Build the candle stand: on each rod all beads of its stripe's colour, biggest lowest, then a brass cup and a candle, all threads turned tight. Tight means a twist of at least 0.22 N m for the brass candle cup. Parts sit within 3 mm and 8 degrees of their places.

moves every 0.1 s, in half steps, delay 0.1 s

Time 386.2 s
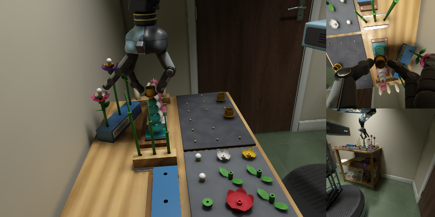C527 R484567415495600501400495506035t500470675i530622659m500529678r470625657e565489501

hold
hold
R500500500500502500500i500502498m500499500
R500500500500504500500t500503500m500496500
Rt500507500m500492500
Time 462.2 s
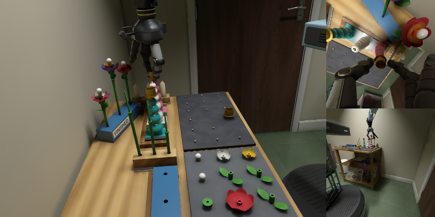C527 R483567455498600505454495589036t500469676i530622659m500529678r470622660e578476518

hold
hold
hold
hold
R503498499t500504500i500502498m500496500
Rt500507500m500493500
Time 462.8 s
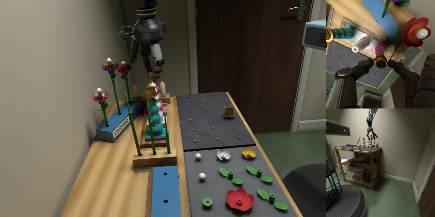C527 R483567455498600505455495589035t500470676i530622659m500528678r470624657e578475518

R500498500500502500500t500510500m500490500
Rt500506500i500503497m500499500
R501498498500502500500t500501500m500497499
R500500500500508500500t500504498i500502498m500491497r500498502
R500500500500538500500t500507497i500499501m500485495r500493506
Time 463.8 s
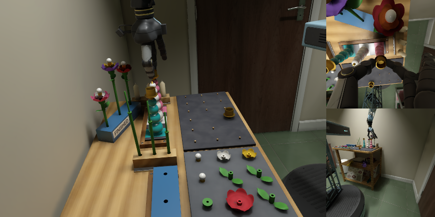C527 R483567455501600505528495596024t500476676i530611668m500524679r470612667e577470513

R500498500500592500500i500495503r500492505
R498498499500592500500r500492505
R498498499500592500500i500496502r500492505
R500498500500592500500
R500498500499592502500i500495503r500496502
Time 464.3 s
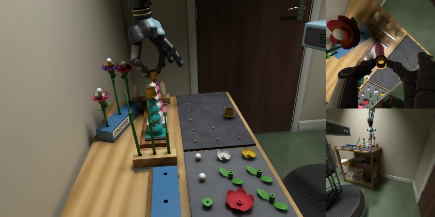C527 R483567455505600502590494542024t500476676i530603672m500524679r470601674e577465508

R498498499499592502500i500495502
R498498499500592500500
R498498499500592500500i500497501r500498501
R501498498500592500500i500496502
R501498498497592501500e508470484
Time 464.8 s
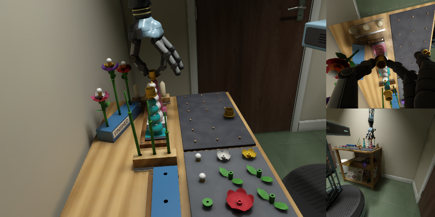C527 R483567455505600498592495460024t500476676i530598675m500524679r470598675e578460504

R498498499499592502500
R501498498500592500500
R501498498500592500500
R500498500500592500500
R501498498500592500500
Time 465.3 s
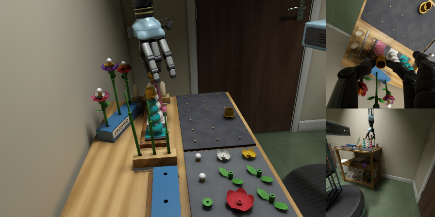C527 R483567455502600495531495405024t500475676i530595677m500523678r470597676e580452499

R501498498500592500500
R502498501499592502500
R502498501499588502500
R500498500500560500500
R500498500500524500500
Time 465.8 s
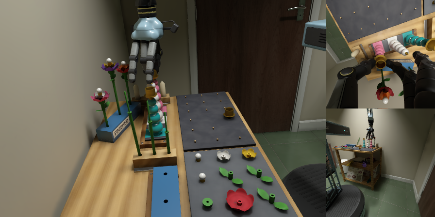C527 R483567455498600495457495410024t500475676i530595677m500523678r470597676e582445492

hold
hold
hold
Rt500506498m500491497
Rt500501500m500499500
R499498502500496500500t500499500m500501500e499508515
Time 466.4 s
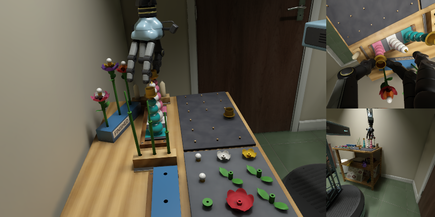C527 R483567455497600495455494411025t500475676i530595677m500524679r470597676e583445492

Re499512520
R499500502500496500500t500499500m500501500
R501500498500490500500m500501500
R500500500500460500500t500495500m500504500
R499500502500428500500t500495499i500515492m500504499r500513492
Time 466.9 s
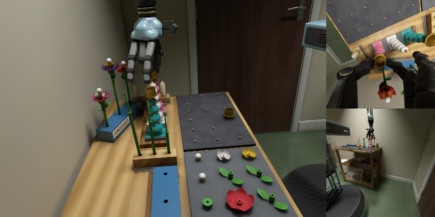C527 R483567455498600495468495405030t500472676i530595677m500526679r470597676e582447495

R499502502500412500500i500520488r500520488
R500500500500408500500t500499500i500521487r500520487
R500500500500410500500i500515489r500514490
R500500500500418500500i500511492
R498500499500424500500r500505496
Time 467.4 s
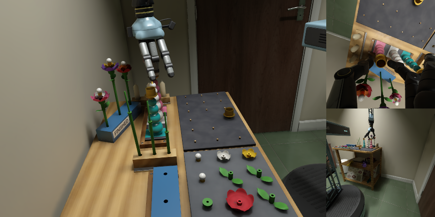C527 R483567455502600495546494411036t500469676i530620661m500529678r470620661e580456503

R499498497500424500500i500504496r500505496e492514503
R501500498500416500500
R501500498502410501500
R500500500500408500500r500502498
R498500499500410500500
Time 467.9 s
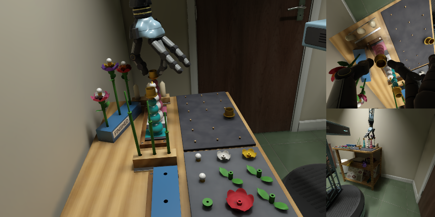C527 R483567455505600498595495469036t500469676i530624657m500529678r470623659e578462506

R501500498499410502500
R502500496499408502500r500503497
R501498498500408500500
R501500498502408501500
R501500498502408501500
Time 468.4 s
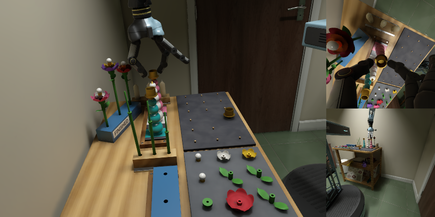C527 R483567455504600502586495550036t500469676i530624657m500529678r470622659e577468510

R503498499500408500500
R503500499500408500500
R503502499500408500500e503510513
R504500497500410500500
R503498499500412500500
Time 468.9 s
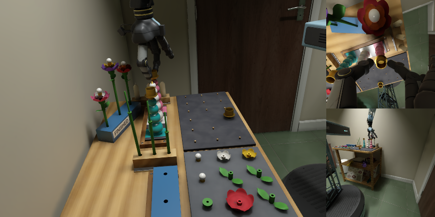C527 R483567454501600505520495598036t500469676i530624657m500529678r470622659e577471513

R502500501499412502500
R502500501499412502500
R503498499500426500500
R502500501500458500500
hold
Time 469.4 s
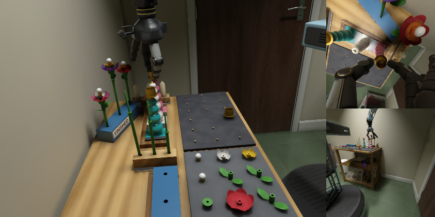C527 R483567454497600504455495589036t500469676i530624657m500529678r470622659e578475518

hold
hold
R500498500500502500500t500503500m500498500r500503498
Rt500507500m500494500
R500500500500502500500t500510500m500491500
Rt500507500m500493500
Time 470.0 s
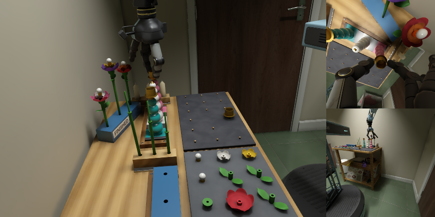C527 R483567455497600504455495589029t500473676i530624657m500526678r470624658e578475518

R503500499500502500500t500501499i500499501m500497499r500499501
R502500501500508500500t500503498i500496503m500492497r500494505
R500500500500538500500t500507496i500493506m500486494r500493506
R500500500500570500500i500492506r500492506
R501500498500586500500t500510497i500492506m500485495r500492506
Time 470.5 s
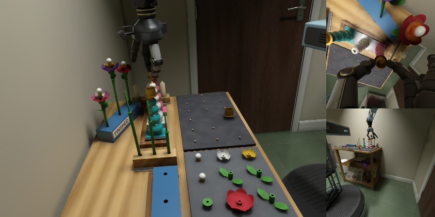C527 R483567455498600505473495596025t500475675i530619661m500524677r470619662e577473516

R501498498500588500500t500509498i500492506r500492506e495474473
R501498498500590500500i500492505r500492505
R501498498500590500500i500492505r500492505e497474474
R500498500498592499500i500492505r500492505
R500498500498592499500i500493504r500492505
